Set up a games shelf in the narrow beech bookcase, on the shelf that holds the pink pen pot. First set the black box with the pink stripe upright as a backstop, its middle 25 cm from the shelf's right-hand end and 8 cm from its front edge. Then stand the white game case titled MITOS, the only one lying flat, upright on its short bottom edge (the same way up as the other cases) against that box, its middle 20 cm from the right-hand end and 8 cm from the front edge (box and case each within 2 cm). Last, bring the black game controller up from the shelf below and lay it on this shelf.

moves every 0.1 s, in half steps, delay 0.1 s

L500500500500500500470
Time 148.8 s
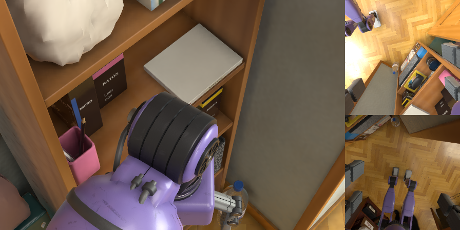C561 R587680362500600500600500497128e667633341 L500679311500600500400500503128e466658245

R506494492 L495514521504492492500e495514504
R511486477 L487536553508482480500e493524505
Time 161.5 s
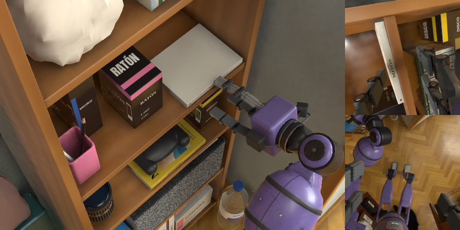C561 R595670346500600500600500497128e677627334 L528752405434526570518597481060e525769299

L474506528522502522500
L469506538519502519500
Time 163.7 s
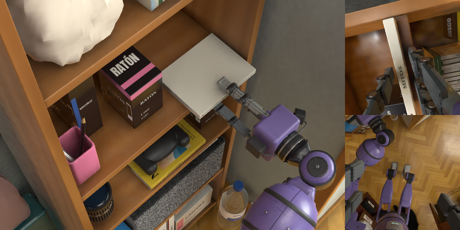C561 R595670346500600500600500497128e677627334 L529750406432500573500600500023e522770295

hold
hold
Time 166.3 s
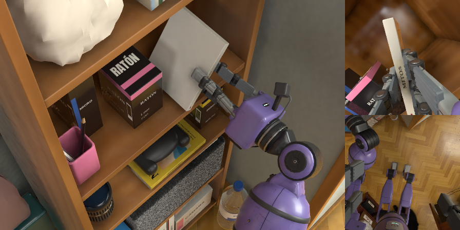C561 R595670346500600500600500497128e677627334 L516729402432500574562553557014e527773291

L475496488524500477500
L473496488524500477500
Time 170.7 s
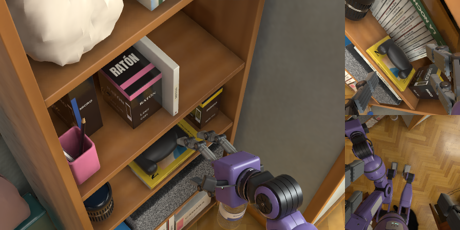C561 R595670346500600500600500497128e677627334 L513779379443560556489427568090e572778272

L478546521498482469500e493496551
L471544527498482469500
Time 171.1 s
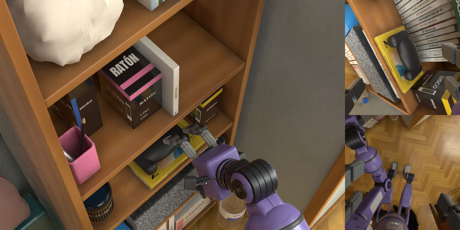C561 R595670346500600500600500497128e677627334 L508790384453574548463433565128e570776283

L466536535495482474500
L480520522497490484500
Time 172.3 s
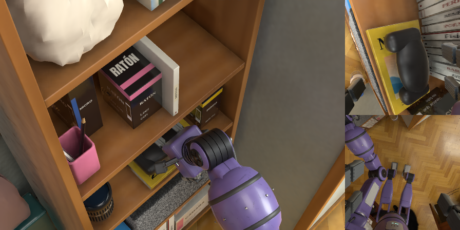C561 R595670346500600500600500497128e677627334 L498806397465586537441450563128e560772303

L499550509499500498500e499498504
L512530487500500500500
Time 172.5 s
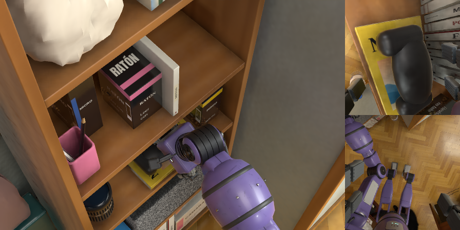C561 R595670346500600500600500497128e677627334 L496813400467588535440452564128e560770307

L526510472
L533500467
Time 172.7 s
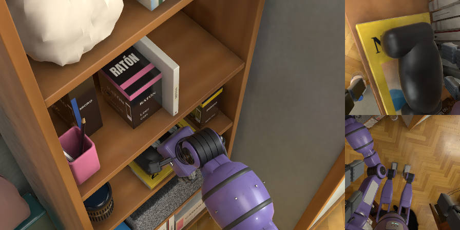C561 R595670346500600500600500497128e677627334 L497817399467588535440452564128e561771306

L529498469
L512486487494500494500
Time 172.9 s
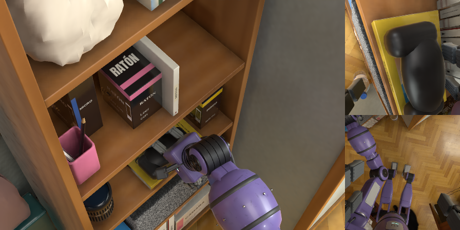C561 R595670346500600500600500497128e677627334 L501816396467588535440452564128e564772302

L494472506487500488500e491480548
L486464515485500486500e490468569
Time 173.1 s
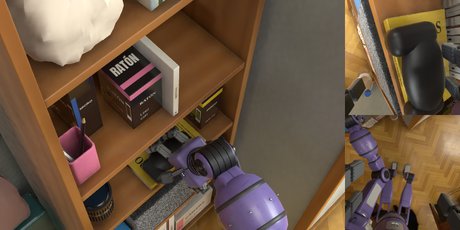C561 R595670346500600500600500497128e677627334 L503815394468589534439454565127e566772302

L490466514485500486500e494466568
L494478506e496478542
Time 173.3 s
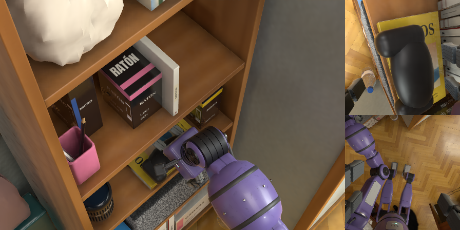C561 R595670346500600500600500497128e677627334 L501811395473592529437461567128e565768309

hold
hold
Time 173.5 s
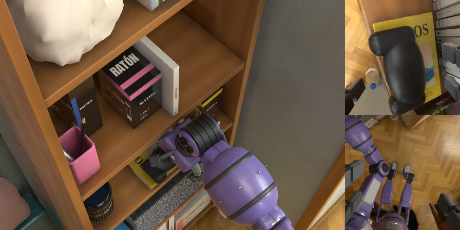C561 R595670346500600500600500497128e677627334 L500809396476594525436465569128e564766314

L501500502500500500460
L501500502500500500460
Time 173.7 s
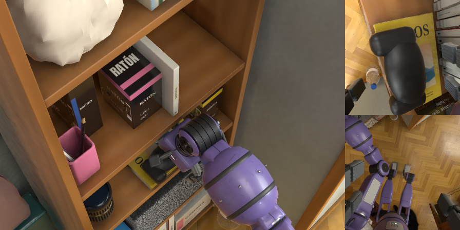C561 R595670346500600500600500497128e677627334 L500809396476594525436466569128e564766314

L500500500500500500460
L500500500500500500460
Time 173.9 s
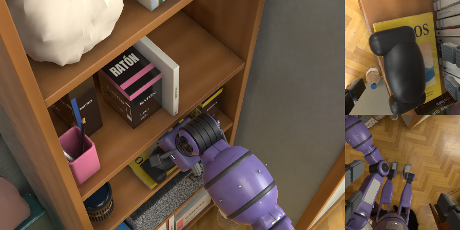C561 R595670346500600500600500497128e677627334 L500809396476594525436466569125e564766314

L500500500500500500460
L500500500500500500469
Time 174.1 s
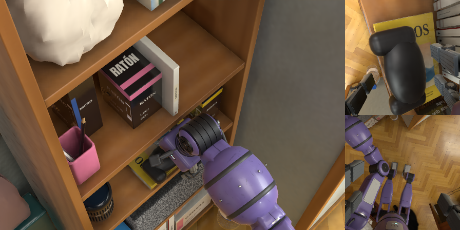C561 R595670346500600500600500497128e677627334 L500809396476594525436466569092e564766314

hold
hold
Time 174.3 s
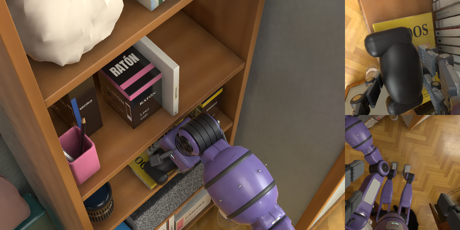C561 R595670346500600500600500497128e677627334 L500808396476594525436465569064e564766314

hold
L500504500500500500495
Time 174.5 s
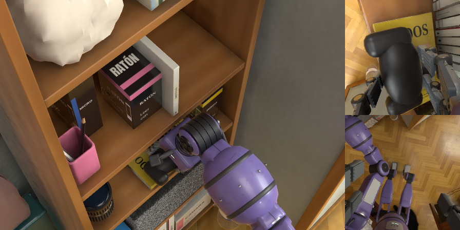C561 R595670346500600500600500497128e677627334 L500808396476594525436465569064e564766314

hold
hold
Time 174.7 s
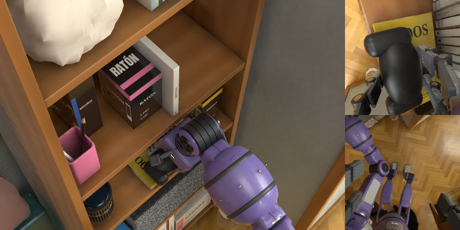C561 R595670346500600500600500497128e677627334 L500808396476594525436465569064e564766314

L504492494e520496502
L516480484503500503500e542494498
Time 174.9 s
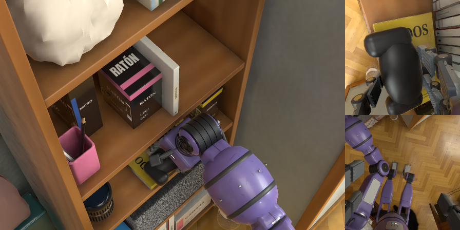C561 R595670346500600500600500497128e677627334 L500808396476594525436466569064e564766314

L541472465507500508500e567504468
L563474444510498511500e575516429
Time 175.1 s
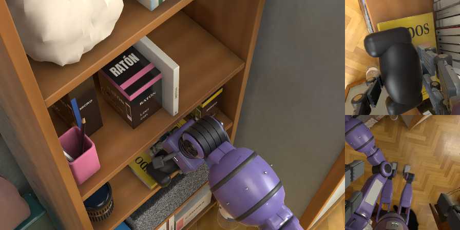C561 R595670346500600500600500497128e677627334 L503806394475593527437463568064e569765314

L572470441513498512500e578516413
L571458450512500511500e565510418
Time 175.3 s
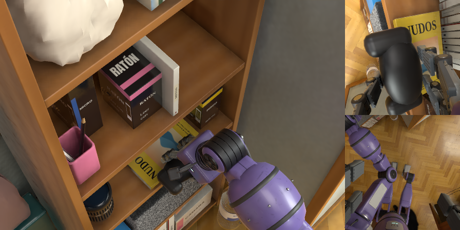C561 R595670346500600500600500497128e677627334 L511803387470590531438457566064e578767306

L560438473510500511500e526514436
L545418497510500511500e486518460
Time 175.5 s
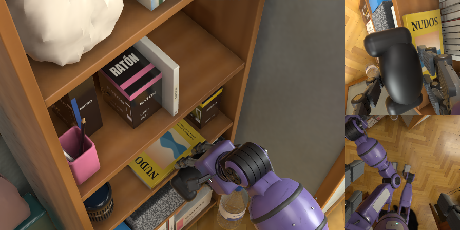C561 R595670346500600500600500497128e677627334 L518797382467587535440451564064e585768297

L534408512510500509500e465516491
L527404522509502507500e474504517
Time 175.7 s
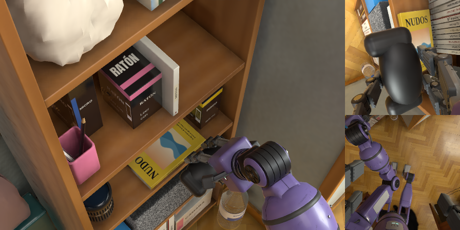C561 R595670346500600500600500497128e677627334 L523788382462584539442446561064e585770292

L524402527509502507500e495490535
L523400528510500509500e507482544
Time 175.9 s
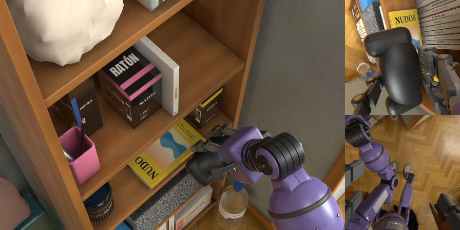C561 R595670346500600500600500497128e677627334 L526777385460582542444442560064e582771293

L522400526510500509500e510480545
L522402526510500509500e508478546
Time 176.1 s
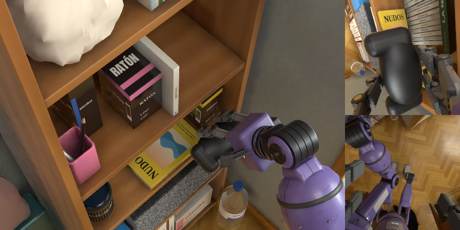C561 R595670346500600500600500497128e677627334 L528766388457579545446438558064e583769298

L522402526510500509500e508476548
L518406528509500507500e505470556
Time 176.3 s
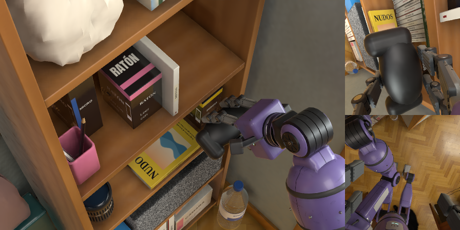C561 R595670346500600500600500497128e677627334 L531755391455575548449434555064e584766303

L502418542499500498500e503452582
L484438558490500491500e496432603
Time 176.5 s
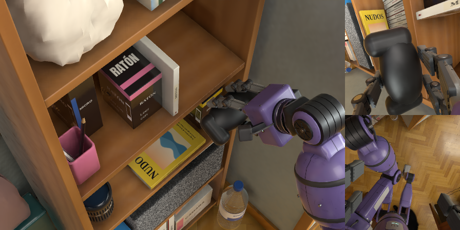C561 R595670346500600500600500497128e677627334 L532745394453573549450432554064e584763309

L467468562481500483500e492422604
L458494561478500478500e493416596
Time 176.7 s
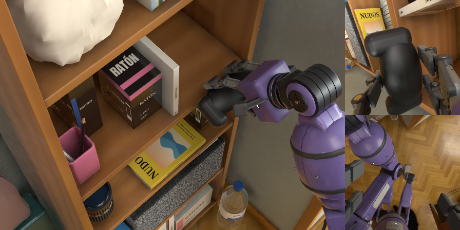C561 R595670346500600500600500497128e677627334 L530739401457578545446438557064e584755321

L457504558477500476500e491410588
L457506558475500477500e482406582
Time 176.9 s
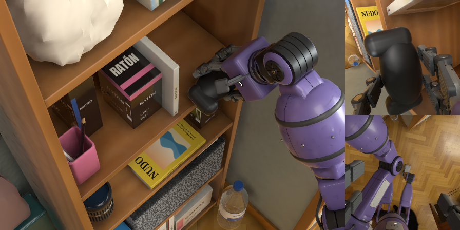C561 R595670346500600500600500497128e677627334 L524739408465586537441449563064e583746332

L455508558475500477500e468402577
L458508555478500478500e460404567
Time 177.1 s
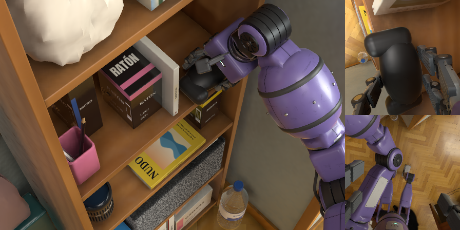C561 R595670346500600500600500497128e677627334 L520740414473592527437462567064e581735342

L472510535489500487500e477440536
L488514513e499480509
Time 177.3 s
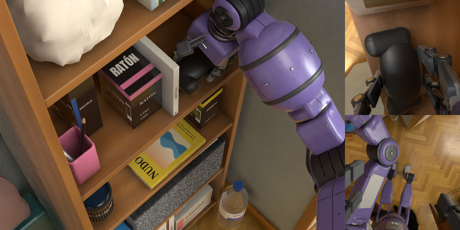C561 R595670346500600500600500497128e677627334 L515741420481596519434473570064e575723350

L498512501e512496498
L502508499e512496498
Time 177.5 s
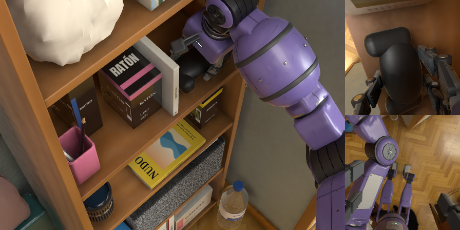C561 R595670346500600500600500497128e677627334 L514743421482596520434473570064e575720351

Le506496500
hold
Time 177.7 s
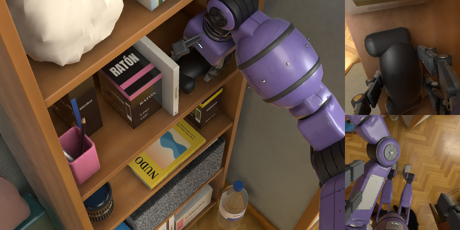C561 R595670346500600500600500497128e677627334 L515744421481596520434472570064e576720351

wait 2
L500500500500500500516
hold
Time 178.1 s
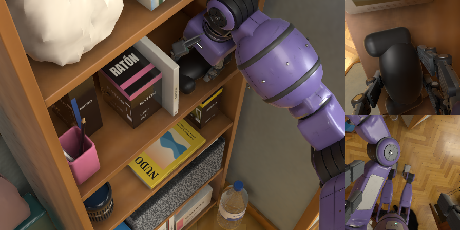C561 R595670346500600500600500497128e677627334 L514744421481596520434472570064e577720351

hold
hold
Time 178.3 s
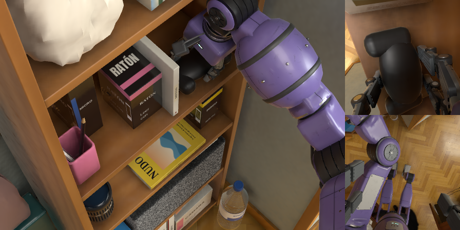C561 R595670346500600500600500497128e677627334 L514744421481596520434472570068e577720351

hold
hold
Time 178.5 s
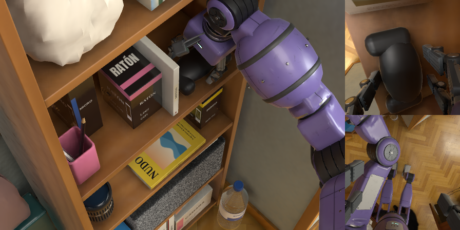C561 R595670346500600500600500497128e677627334 L514744421481596520434472570080e577720351

Le491510499
Le473526497
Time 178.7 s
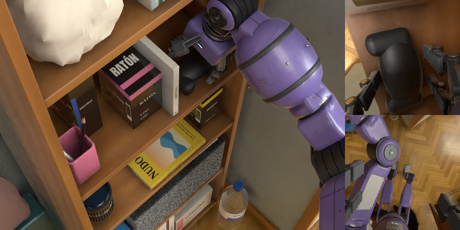C561 R595670346500600500600500497128e677627334 L514744421481596520434472570080e577720351

Le459536493
Le455538492
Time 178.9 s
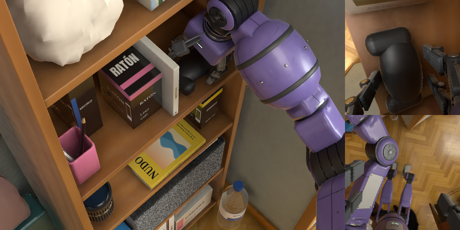C561 R595670346500600500600500497128e677627334 L514744421481596520434472570080e574723350

Le452534491
L499500498500502500500e454532491
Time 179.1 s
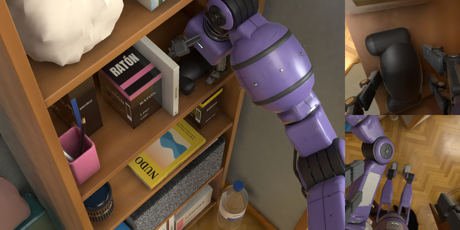C561 R595670346500600500600500497128e677627334 L514744421481596520434472570080e569727350

L502486495510502509500e483536483
L509474488521500518500e519544470
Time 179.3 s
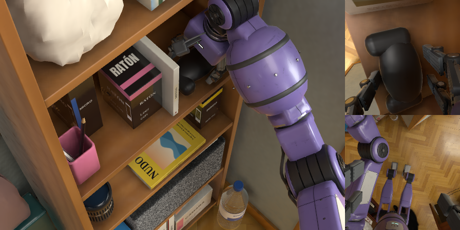C561 R595670346500600500600500497128e677627334 L514743421480596520435472570080e564730348

L529470469527500522500e545558453
L544476444528500524500e557572433
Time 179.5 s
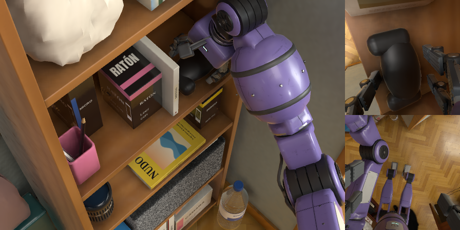C561 R595670346500600500600500497128e677627334 L515741420474592528437462568080e566735345

L553484428526500527500e562578417
L557486421526500527500e562576404
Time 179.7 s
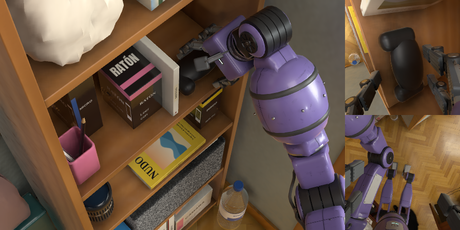C561 R595670346500600500600500497128e677627334 L520738414465586538441449563080e572743338

L560488417526498525500e559570395
L559488420523498524500e550560394
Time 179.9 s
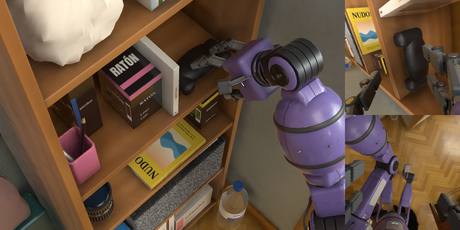C561 R595670346500600500600500497128e677627334 L527736405457577547448436557080e579752327

L537492447513500514500
L510498481504500505500
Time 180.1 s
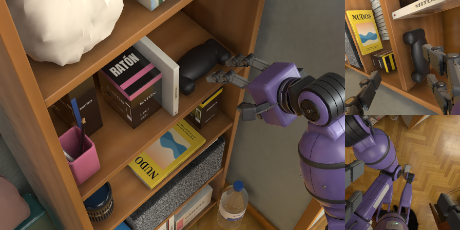C561 R595670346500600500600500497128e677627334 L534734396450568554454426549080e585759315

hold
hold
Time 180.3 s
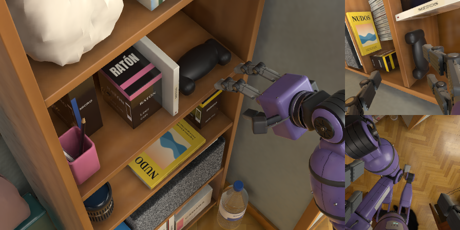C561 R595670346500600500600500497128e677627334 L535734393448565555456424548080e586761312

hold
hold
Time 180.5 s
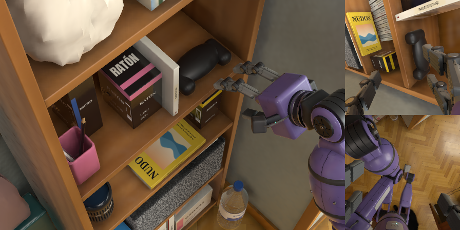C561 R595670346500600500600500497128e677627334 L535734394448566555455424548080e586761312

hold
hold
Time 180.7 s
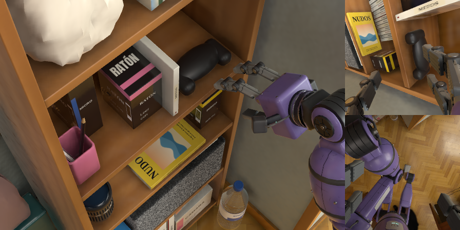C561 R595670346500600500600500497128e677627334 L535734393448566555455425548080e586760312

hold
hold
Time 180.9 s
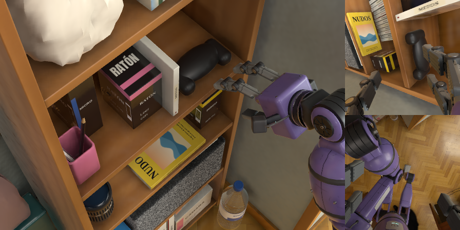C561 R595670346500600500600500497128e677627334 L535734394448566555455425548080e586760312

hold
hold
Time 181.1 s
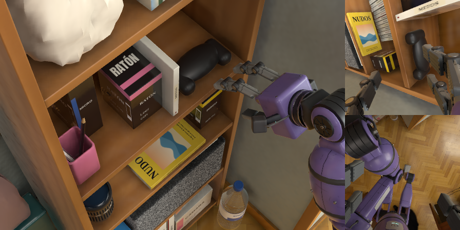C561 R595670346500600500600500497128e677627334 L535734393448566555455425548080e586760312

hold
hold
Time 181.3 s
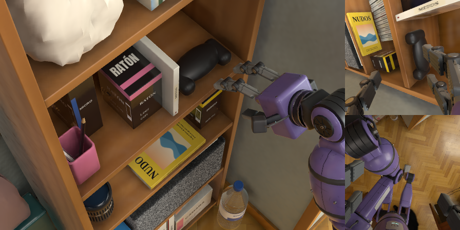C561 R595670346500600500600500497128e677627334 L535734393448566555455425548080e586760312

hold
hold
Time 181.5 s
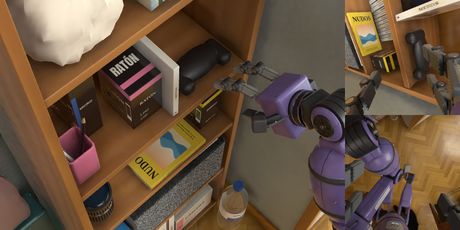C561 R595670346500600500600500497128e677627334 L535734394448566555455425548080e586760312

done
